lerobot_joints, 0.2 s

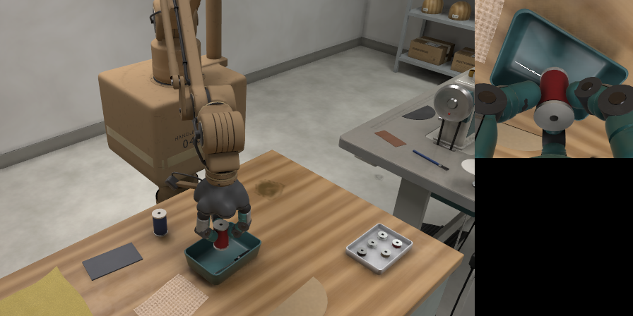R joints 29 59 126 0 90 -123, 630 -330 94, 0 0 -100, -7 100 0, 26, tips 0 -24 118, 20 12 118, -20 11 118. Torso joints 184. Camera 1176 -795 706, -62 58 -53, 67 74 2
{"j1.pos": 28.8, "j2.pos": 59.0, "j3.pos": 125.8, "j4.pos": -0.1, "j5.pos": 90.0, "j6.pos": -122.9, "grip.pos": 19, "thumb_x.pos": 0.0, "thumb_y.pos": -23.9, "thumb_z.pos": 118.1, "index_x.pos": 20.1, "index_y.pos": 11.6, "index_z.pos": 118.1, "middle_x.pos": -19.7, "middle_y.pos": 11.4, "middle_z.pos": 117.9, "t1.pos": 184.3}

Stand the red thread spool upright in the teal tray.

{"j1.pos": 28.8, "j2.pos": 61.5, "j3.pos": 128.0, "j4.pos": -0.1, "j5.pos": 90.0, "j6.pos": -122.9, "grip.pos": 8, "thumb_x.pos": 0.0, "thumb_y.pos": -19.2, "thumb_z.pos": 115.7, "index_x.pos": 12.2, "index_y.pos": 6.7, "index_z.pos": 113.2, "middle_x.pos": -12.6, "middle_y.pos": 7.2, "middle_z.pos": 113.5, "t1.pos": 184.3}
